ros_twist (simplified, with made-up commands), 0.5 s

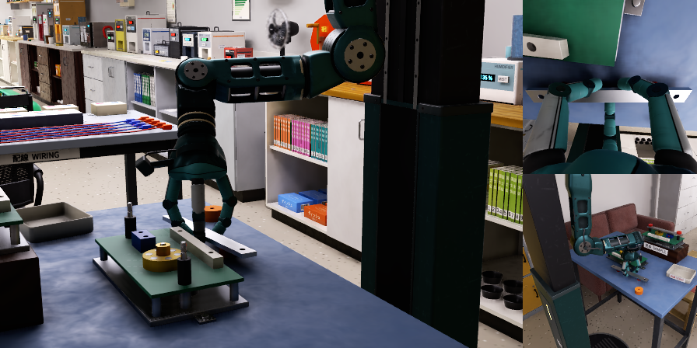R 311 5 863, -1 0 -100, -35 -94 0, 33, tips 0 -22 151, 20 11 151, -26 15 153. Base. Camera 681 1061 1202, -40 -89 -21, -91 41 -1

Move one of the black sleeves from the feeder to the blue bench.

twist: {linear: {x: 0.000, y: 0.000, z: 0.000}, angular: {x: 0.00, y: 0.00, z: 0.00}}
gripper: {position: 0.053}
thumb: {thumb_x: 0.000, thumb_y: -0.023, thumb_z: 0.002}
index: {index_x: 0.018, index_y: 0.010, index_z: 0.002}
middle: {middle_x: -0.011, middle_y: 0.007, middle_z: 0.000}
cmd_vel: {linear: {x: 0.000, y: 0.000}, angular: {z: 0.000}}
